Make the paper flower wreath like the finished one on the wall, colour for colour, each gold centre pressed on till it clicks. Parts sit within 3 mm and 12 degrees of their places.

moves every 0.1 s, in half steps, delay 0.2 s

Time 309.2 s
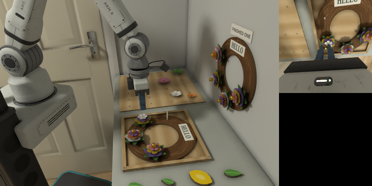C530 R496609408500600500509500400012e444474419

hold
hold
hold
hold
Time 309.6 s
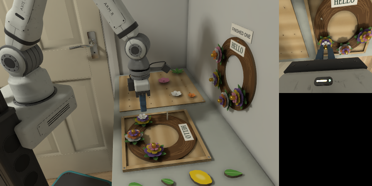C530 R497609407500600500509500400012e444474419

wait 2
R494508497
R490514497
R490514497
R496510500
R500512500
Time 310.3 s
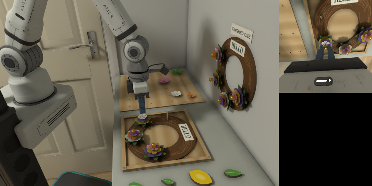C530 R495611407500600500509500400012e445475418

R500516500
R500516500
R500512500
R500508500
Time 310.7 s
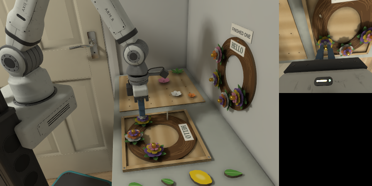C530 R495614407500600500509500400012e447476418

hold
hold
R500500500500500500510
R500500500500500500506
hold
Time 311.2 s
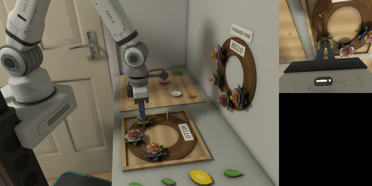C530 R495615407500600500509500400012e448477418

hold
hold
hold
R500490500
R500480500
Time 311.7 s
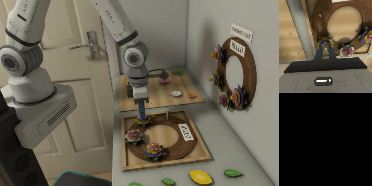C530 R495615407500600500509500400018e448477418

R500484500
R500494500
hold
R500500500500500500481
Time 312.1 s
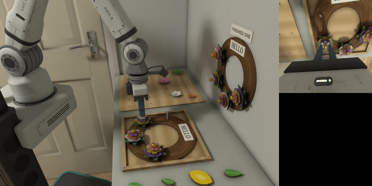C530 R495613406500600500509500400018e446475418

hold
hold
hold
hold
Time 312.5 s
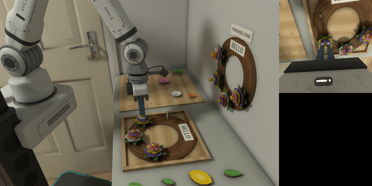C530 R495613406500600500509500400001e446475418

hold
R500502500
R500506500
R500508500
hold
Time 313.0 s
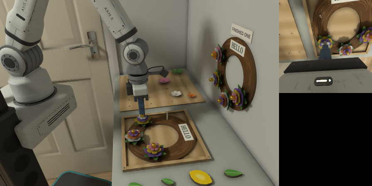C530 R495613406500600500509500400000e447476418

hold
R500510500
R500514500
R500518500
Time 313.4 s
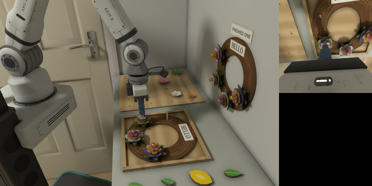C530 R495613406500600500509500400000e447476418

R500522500
R500522500
hold
hold
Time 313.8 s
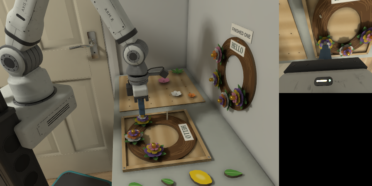C530 R495614407501600500509500400000e447476418

R503504508
R509488521500498502540
R524484553500496500540
R536484581500492500540
R544492596500490500540
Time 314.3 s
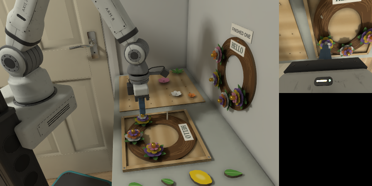C530 R497612410500600500510500400000e447476421

R546498600500490500540
R544500600500492500540
R544500598502492500540
R546500599502490498500
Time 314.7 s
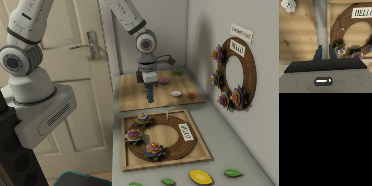C530 R506611430500600499517499401030e451478432

R546500599502490498500
R544500598500490500500
R544500598500490500500
R544500598502490500500
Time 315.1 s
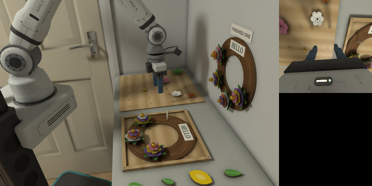C530 R516611451500600500523500403066e456483443

R544500598502490500500
R546500599500492500500
R546500599500492498500
R544500598502490498500
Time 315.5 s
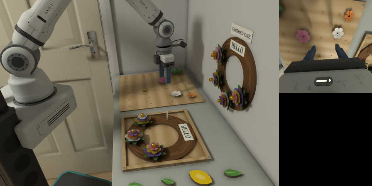C530 R525611471499600499530500405066e461490454

R544500598502490500500
R544500598500490500500
R544504596500490498500
R543516592502492498500
